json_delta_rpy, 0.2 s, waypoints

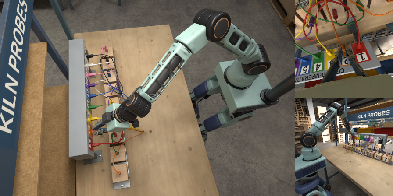R 760 170 216, 64 0 -77, 1 100 0, 12. Base. Camera 614 405 1008, -11 -40 -91, -98 17 4

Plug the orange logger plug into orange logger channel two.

{"arm": {"position": {"x": -2.4, "y": -0.1, "z": 0.5}, "grip": 0.12}, "base": {"forward": -0.5, "left": -0.1, "turn_left": 0.0}}
